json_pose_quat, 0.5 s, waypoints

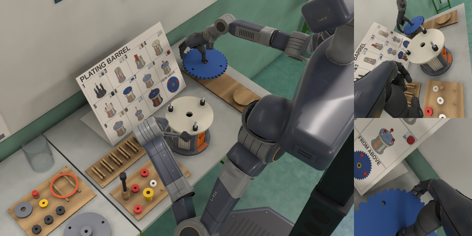R 639 -291 62, 1 0 -100, 95 30 1, 75, tips 15 0 125, 24 91 125, 6 91 125, -10 41 57, -22 41 52. L 409 206 190, 0 0 -100, -50 87 0, 20, tips 16 -22 106, 17 -71 108, 6 -44 74, -10 -40 66, -22 -39 59. Base. Camera -102 819 1331, 37 -50 -78, -79 -61 2
{"right": {"position": [0.639, -0.291, 0.062], "rotation": [0.006, 0.590, 0.807, 0.003], "gripper": 0.075, "thumb": [0.015, 0.000, 0.125], "index": [0.024, 0.091, 0.125], "middle": [0.006, 0.091, 0.125], "ring": [-0.010, 0.041, 0.057], "little": [-0.022, 0.041, 0.052]}, "left": {"position": [0.409, 0.206, 0.190], "rotation": [0.000, 0.259, -0.966, 0.000], "gripper": 0.020, "thumb": [0.016, -0.022, 0.106], "index": [0.017, -0.071, 0.108], "middle": [0.006, -0.044, 0.074], "ring": [-0.010, -0.040, 0.066], "little": [-0.022, -0.039, 0.059]}, "base": [0.000, 0.000, 0.000]}

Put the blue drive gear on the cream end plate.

{"right": {"position": [0.608, -0.235, 0.150], "rotation": [0.005, 0.477, 0.879, 0.001], "gripper": 0.061, "thumb": [0.016, 0.033, 0.123], "index": [0.023, 0.076, 0.125], "middle": [0.006, 0.075, 0.123], "little": [-0.022, 0.042, 0.051]}, "left": {"thumb": [0.017, -0.023, 0.106], "index": [0.017, -0.072, 0.108], "middle": [0.006, -0.043, 0.073], "ring": [-0.010, -0.040, 0.065], "little": [-0.021, -0.039, 0.059]}}
